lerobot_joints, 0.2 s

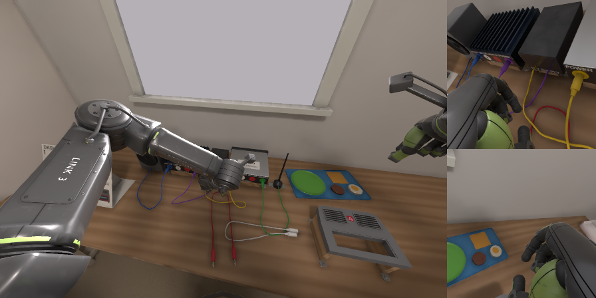R joints 136 65 -110 117 -107 95 -88, 462 -343 1033, 17 4 -99, 71 -70 9, 10, tips 17 29 107, 17 65 108, 6 43 74, -10 40 66, -22 39 59. L joints 104 21 -117 114 -112 91 -32, 450 109 794, 6 -8 -100, -62 -78 2, 10, tips 17 -29 106, 18 -65 108, 6 -43 74, -10 -40 66, -22 -39 59. Torso joints 290. Base. Head 11 38. Camera 107 15 1271, 77 15 -61, 19 -98 0
{"right_j1.pos": 135.7, "right_j2.pos": 65.0, "right_j3.pos": -110.3, "right_j4.pos": 117.1, "right_j5.pos": -106.9, "right_j6.pos": 95.2, "right_j7.pos": -88.3, "right_grip.pos": 10, "right_thumb_x.pos": 17.2, "right_thumb_y.pos": 29.3, "right_thumb_z.pos": 106.6, "right_index_x.pos": 17.5, "right_index_y.pos": 64.9, "right_index_z.pos": 107.9, "right_middle_x.pos": 6.4, "right_middle_y.pos": 43.3, "right_middle_z.pos": 73.7, "right_ring_x.pos": -10.1, "right_ring_y.pos": 40.1, "right_ring_z.pos": 65.9, "right_little_x.pos": -21.7, "right_little_y.pos": 38.9, "right_little_z.pos": 59.2, "left_j1.pos": 104.3, "left_j2.pos": 21.2, "left_j3.pos": -117.3, "left_j4.pos": 114.1, "left_j5.pos": -111.8, "left_j6.pos": 90.9, "left_j7.pos": -32.2, "left_grip.pos": 10, "left_thumb_x.pos": 17.2, "left_thumb_y.pos": -29.3, "left_thumb_z.pos": 106.4, "left_index_x.pos": 17.7, "left_index_y.pos": -64.7, "left_index_z.pos": 107.6, "left_middle_x.pos": 6.5, "left_middle_y.pos": -43.4, "left_middle_z.pos": 74.2, "left_ring_x.pos": -10.1, "left_ring_y.pos": -40.1, "left_ring_z.pos": 65.9, "left_little_x.pos": -21.6, "left_little_y.pos": -39.4, "left_little_z.pos": 59.3, "t1.pos": 289.6, "forward.pos": 0.0, "left.pos": 0.0, "turn_left.pos": 0.0, "pan.pos": 11.2, "tilt.pos": 37.9}

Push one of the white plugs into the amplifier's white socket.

{"right_j1.pos": 135.7, "right_j2.pos": 64.9, "right_j3.pos": -110.3, "right_j4.pos": 117.1, "right_j5.pos": -106.9, "right_j6.pos": 95.2, "right_j7.pos": -88.3, "right_grip.pos": 10, "right_thumb_x.pos": 17.2, "right_thumb_y.pos": 29.2, "right_thumb_z.pos": 106.6, "right_index_x.pos": 17.4, "right_index_y.pos": 64.3, "right_index_z.pos": 108.3, "right_middle_x.pos": 6.3, "right_middle_y.pos": 43.4, "right_middle_z.pos": 73.3, "right_ring_x.pos": -10.1, "right_ring_y.pos": 40.1, "right_ring_z.pos": 65.8, "right_little_x.pos": -21.2, "right_little_y.pos": 39.2, "right_little_z.pos": 59.4, "left_j1.pos": 104.3, "left_j2.pos": 18.7, "left_j3.pos": -116.9, "left_j4.pos": 116.7, "left_j5.pos": -113.9, "left_j6.pos": 89.3, "left_j7.pos": -35.4, "left_grip.pos": 10, "left_thumb_x.pos": 16.7, "left_thumb_y.pos": -29.5, "left_thumb_z.pos": 106.3, "left_index_x.pos": 17.0, "left_index_y.pos": -64.8, "left_index_z.pos": 108.1, "left_middle_x.pos": 6.5, "left_middle_y.pos": -43.7, "left_middle_z.pos": 73.7, "left_ring_x.pos": -10.2, "left_ring_y.pos": -39.9, "left_ring_z.pos": 65.4, "left_little_x.pos": -20.6, "left_little_y.pos": -38.9, "left_little_z.pos": 59.7, "t1.pos": 289.6, "forward.pos": 0.0, "left.pos": 0.0, "turn_left.pos": 0.0, "pan.pos": 11.2, "tilt.pos": 37.9}
